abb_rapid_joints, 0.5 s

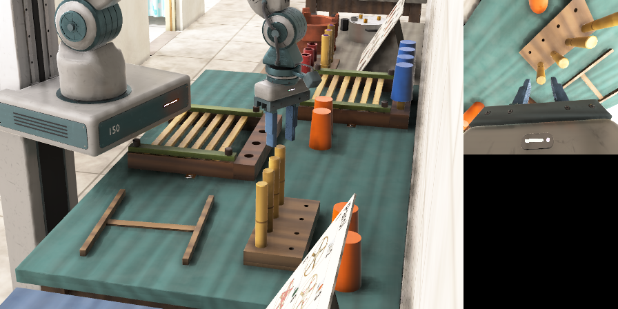R joints -8 31 -1 117 1 32 24, 501 60 958, -1 0 -100, -28 -96 0, 42. Torso joints 600. Base. Camera 1192 -1211 1542, -49 77 -40, 84 54 0
MoveAbsJ [-8.4,31.1,-0.8,116.8,0.6,32.4,23.6], vmax, fine, tool0;
g_MoveTo 41.6;
Set_torso [600.2];
Set_base [0.0,0.0,0.0];

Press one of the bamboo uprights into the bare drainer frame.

MoveAbsJ [-8.5,34.2,-0.8,116.9,0.7,29.3,23.7], vmax, fine, tool0;
